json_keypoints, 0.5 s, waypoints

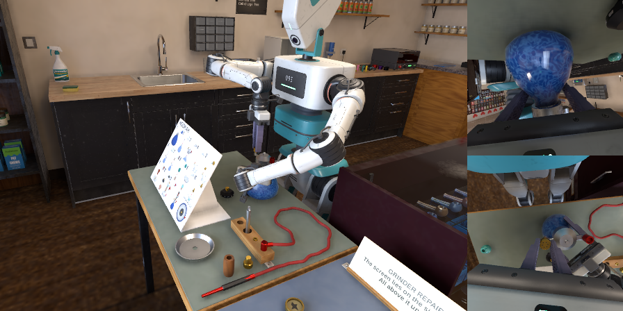R 292 26 187, 0 0 -100, 21 98 0, 28. L 272 67 98, -72 -64 -28, 66 -75 0, 86. Base. Camera 907 1040 687, -41 -81 -42, -90 43 3
{"right": {"points": [292.4, 26.0, 306.5, 286.7, 2.7, 186.6, 297.0, 49.3, 186.5]}, "left": {"points": [358.5, 143.6, 131.3, 307.6, 27.3, 98.1, 236.9, 106.9, 98.1]}, "base": [0.0, 0.0, 0.000]}

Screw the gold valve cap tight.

{"right": {"points": [292.5, 26.6, 306.6, 270.5, 20.9, 186.7, 313.5, 33.1, 186.6]}, "left": {"points": [359.2, 144.5, 128.7, 306.2, 30.7, 94.4, 239.6, 106.1, 94.8]}, "base": [0.1, 0.0, 0.000]}
